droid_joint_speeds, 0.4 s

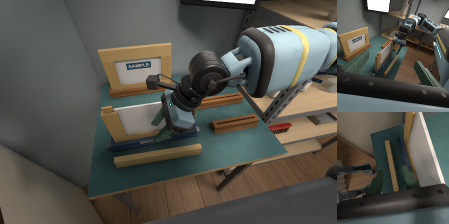R joints 132 38 -108 121 -77 45 -11, 420 -32 165, 2 54 -84, 100 -3 0, 45. L joints 8 71 54 127 -38 66 -36, 347 303 393, 33 -91 -25, -94 -34 -1, 110. Torso joints 409. Base. Head -12 49. Camera 188 -16 511, 64 -13 -76, -21 -98 0

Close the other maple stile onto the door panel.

[-0.28, -0.01, -0.30, 0.04, -0.54, -0.31, 0.19, 0.59, -0.01, -0.01, -0.01, 0.00, -0.01, 0.00, -0.01, 0.00, 0.006, 0.000, 0.000, 0.000, 0.00, 0.00]
